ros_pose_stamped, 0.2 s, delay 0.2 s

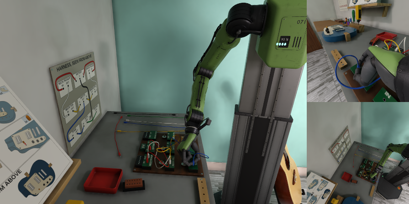R 279 -275 832, 35 45 -83, 80 -61 1, 0, tips 18 36 105, 19 56 107, 6 45 62, -10 43 56. Base. Camera 969 -171 1412, -85 -35 -38, -38 93 -2
pose: {position: {x: 0.2793, y: -0.2749, z: 0.8317}, orientation: {x: -0.856, y: -0.425, z: -0.266, w: 0.128}}
gripper: {position: 0.0000}
thumb: {thumb_x: 0.0182, thumb_y: 0.0356, thumb_z: 0.1047}
index: {index_x: 0.0192, index_y: 0.0557, index_z: 0.1070}
middle: {middle_x: 0.0063, middle_y: 0.0448, middle_z: 0.0624}
ring: {ring_x: -0.0104, ring_y: 0.0435, ring_z: 0.0556}
base: {forward: 0.0000, left: 0.0000, turn_left: 0.000}

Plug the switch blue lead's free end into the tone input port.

pose: {position: {x: 0.2772, y: -0.2751, z: 0.8309}, orientation: {x: -0.856, y: -0.425, z: -0.266, w: 0.128}}
gripper: {position: 0.0009}
thumb: {thumb_x: 0.0180, thumb_y: 0.0345, thumb_z: 0.1048}
index: {index_x: 0.0188, index_y: 0.0567, index_z: 0.1071}
middle: {middle_x: 0.0063, middle_y: 0.0448, middle_z: 0.0623}
ring: {ring_x: -0.0104, ring_y: 0.0426, ring_z: 0.0560}
base: {forward: 0.0001, left: 0.0000, turn_left: 0.000}
